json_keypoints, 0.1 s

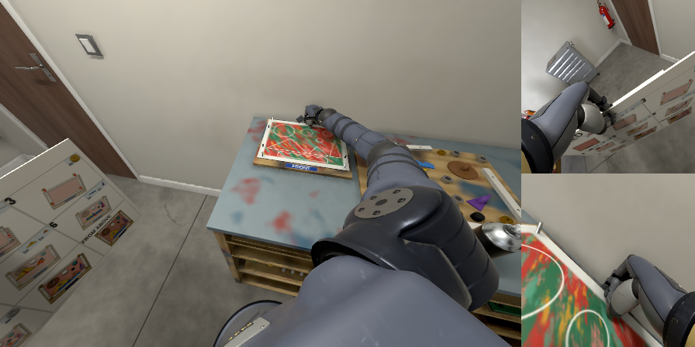R 598 -735 886, 35 -23 -91, 76 -49 42, 0, tips 21 44 80, 17 48 125, 6 44 74, -10 40 66, -22 39 60. L 504 247 1160, 4 1 -100, -88 -47 -4, 0, tips 16 -37 123, 24 -50 125, 7 -49 124, -11 -43 56, -22 -42 51. Base. Head -39 49. Camera 111 -49 1425, 51 -41 -75, -63 -78 0
{"right": {"points": [555.7, -706.8, 994.3, 590.6, -729.6, 881.4, 605.9, -739.4, 889.8], "thumb": [21.1, 44.2, 80.3], "index": [17.1, 48.1, 124.6], "middle": [6.3, 43.9, 74.4], "ring": [-9.7, 40.1, 66.0], "little": [-22.4, 38.6, 59.5]}, "left": {"points": [499.2, 245.4, 1279.8, 495.1, 242.5, 1159.5, 512.8, 251.9, 1160.3], "thumb": [16.1, -36.6, 123.4], "index": [24.0, -49.6, 125.4], "middle": [6.6, -49.2, 123.8], "ring": [-10.5, -42.8, 56.1], "little": [-22.0, -41.7, 50.6]}, "base": [0.0, 0.0, 0.000], "head": [-0.682, 0.855]}

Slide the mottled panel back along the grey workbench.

{"right": {"points": [547.2, -696.9, 994.0, 582.1, -719.6, 881.0, 597.3, -729.4, 889.5], "thumb": [21.0, 44.1, 80.6], "index": [17.1, 48.3, 124.7], "middle": [6.3, 44.1, 74.4], "ring": [-9.7, 40.1, 65.9], "little": [-22.3, 38.6, 60.3]}, "left": {"points": [498.8, 245.3, 1281.1, 494.9, 242.5, 1160.8, 512.6, 251.9, 1161.7], "thumb": [18.7, -55.8, 115.5], "index": [22.8, -45.8, 123.5], "middle": [5.2, -40.4, 118.6], "ring": [-10.8, -43.0, 56.0], "little": [-21.4, -41.3, 51.4]}, "head": [-0.681, 0.855]}
